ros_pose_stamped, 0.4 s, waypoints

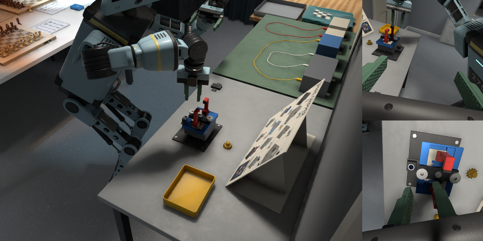R 486 -373 176, 0 0 -100, 100 3 0, 33. L 462 67 261, -27 -94 -21, -96 27 4, 110. Base. Camera 610 -1293 870, -13 74 -66, 98 18 0
right_pose: {position: {x: 0.4864, y: -0.3730, z: 0.1758}, orientation: {x: 0.696, y: 0.718, z: -0.001, w: 0.002}}
right_gripper: {position: 0.0327}
left_pose: {position: {x: 0.4620, y: 0.0673, z: 0.2613}, orientation: {x: 0.481, y: -0.612, z: 0.369, w: 0.508}}
left_gripper: {position: 0.1100}
base: {forward: 0.0000, left: 0.0000, turn_left: 0.000}

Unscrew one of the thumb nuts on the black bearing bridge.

right_pose: {position: {x: 0.4867, y: -0.3692, z: 0.1044}, orientation: {x: 0.690, y: 0.724, z: -0.001, w: 0.001}}
left_pose: {position: {x: 0.4622, y: 0.0671, z: 0.2611}, orientation: {x: 0.481, y: -0.612, z: 0.368, w: 0.508}}
base: {forward: -0.0002, left: 0.0001, turn_left: 0.000}
